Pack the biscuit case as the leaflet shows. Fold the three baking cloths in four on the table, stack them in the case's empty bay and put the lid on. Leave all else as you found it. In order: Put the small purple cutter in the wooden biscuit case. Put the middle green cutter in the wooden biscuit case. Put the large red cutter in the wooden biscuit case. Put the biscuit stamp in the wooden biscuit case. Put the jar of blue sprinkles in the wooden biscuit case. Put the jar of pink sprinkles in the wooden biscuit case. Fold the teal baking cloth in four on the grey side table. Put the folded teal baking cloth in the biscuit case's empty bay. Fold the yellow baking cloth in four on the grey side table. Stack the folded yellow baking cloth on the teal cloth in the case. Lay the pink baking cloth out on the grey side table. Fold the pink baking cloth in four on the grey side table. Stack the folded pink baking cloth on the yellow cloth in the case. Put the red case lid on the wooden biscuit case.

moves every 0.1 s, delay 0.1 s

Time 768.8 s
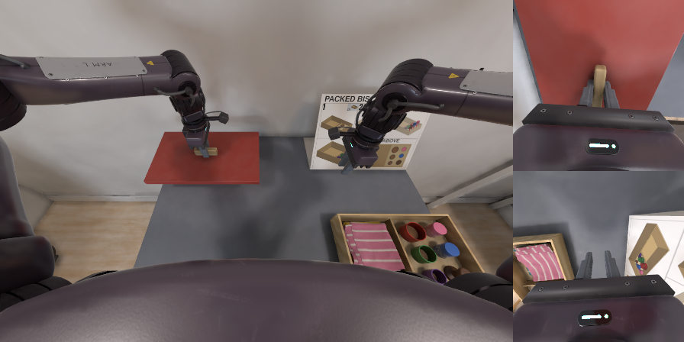C557 R572618330501600500500500600022e615526275 L455623350501600500500500400018e407528298 E500556

B481464500
B477458499
B475453499
B473449500
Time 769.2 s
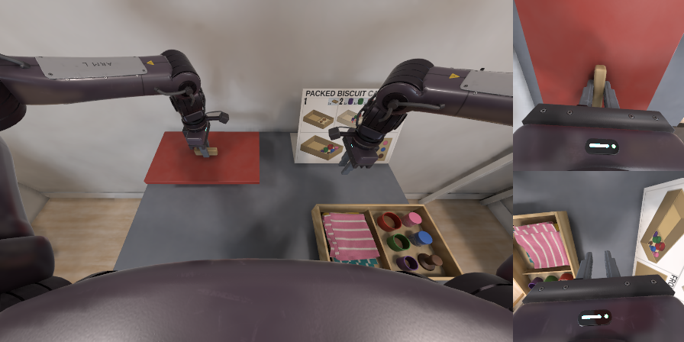C557 R572618330500600500500500600022e613526276 L454622350500600500500500400018e405528299 E500556

B470446500
B468443500
B468441500
B468439500
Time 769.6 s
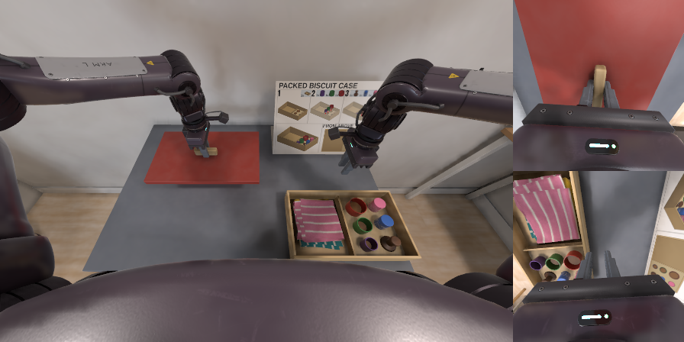C557 R572618330500600500500500600022e612526276 L454622351500600500500500400018e404528299 E500556

B467439499
B467440499
B469442500
B470444500
